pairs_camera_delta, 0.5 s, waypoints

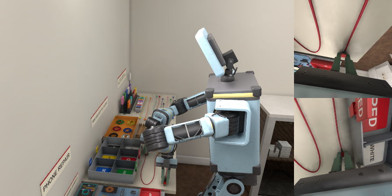R -6 345 1509, -19 91 36, -98 -21 0, 10. L 95 439 1266, -10 98 -16, 99 8 -12, 15. Base. Camera 872, 3 -93 -35

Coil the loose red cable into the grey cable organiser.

R: position x=+7 y=-25 z=-5 rotation rx=+1.2 ry=-5.6 rz=-2.2 grip=-10 | L: position x=-2 y=-25 z=-10 rotation rx=+0.1 ry=+0.3 rz=+0.4 grip=-15 | base forward=+0 left=+0 turn_left=+0.0
